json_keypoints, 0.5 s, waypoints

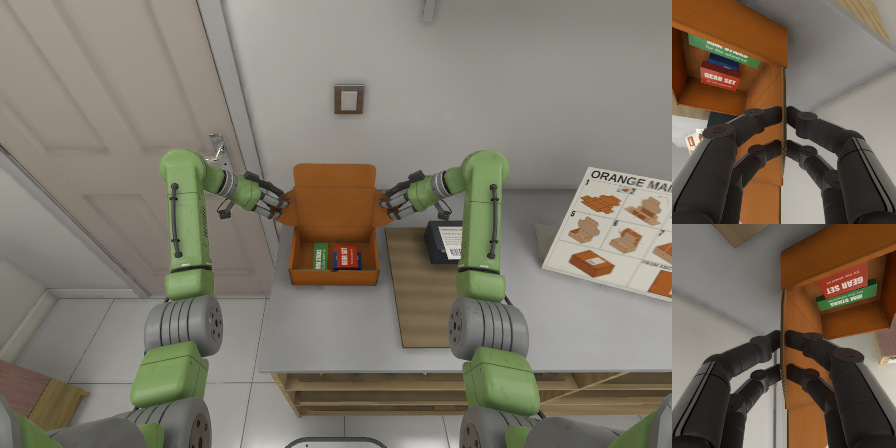R 659 -140 1035, 34 62 -71, -88 48 0, 0, tips 19 -6 146, 18 6 146, -18 6 146, -18 -5 146. L 662 146 1035, 33 -62 -71, 89 46 0, 0, tips 19 5 145, 18 -7 145, -18 -7 146, -18 5 146. Base. Head 0 48. Camera 114 0 1569, 67 0 -75, 0 -100 0
{"right": {"points": [619.0, -214.3, 1119.9, 668.3, -144.4, 1035.0, 650.7, -134.9, 1035.0], "thumb": [18.5, -5.7, 145.6], "index": [18.4, 6.1, 145.7], "middle": [-18.4, 6.4, 145.8], "ring": [-18.4, -5.5, 145.9]}, "left": {"points": [622.2, 220.5, 1120.2, 670.4, 150.4, 1035.0, 652.7, 141.1, 1034.9], "thumb": [18.6, 5.1, 145.3], "index": [18.4, -6.8, 145.3], "middle": [-18.4, -6.8, 145.7], "ring": [-18.4, 5.1, 145.8]}, "base": [0.0, 0.0, 0.000], "head": [-0.002, 0.839]}

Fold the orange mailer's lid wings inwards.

{"right": {"points": [584.6, -185.9, 1120.3, 654.8, -137.7, 1035.2, 641.6, -122.6, 1035.3], "thumb": [18.5, 24.0, 124.5], "index": [18.4, -37.0, 109.9], "middle": [-18.4, -36.3, 110.3], "ring": [-18.4, 36.5, 110.9]}, "left": {"points": [587.4, 192.9, 1119.9, 657.0, 143.6, 1034.9, 643.7, 128.6, 1035.0], "thumb": [18.6, -24.3, 124.3], "index": [18.4, 35.7, 110.9], "middle": [-18.4, 36.0, 110.1], "ring": [-18.4, -38.1, 109.3]}, "base": [-0.1, 0.0, 0.000]}
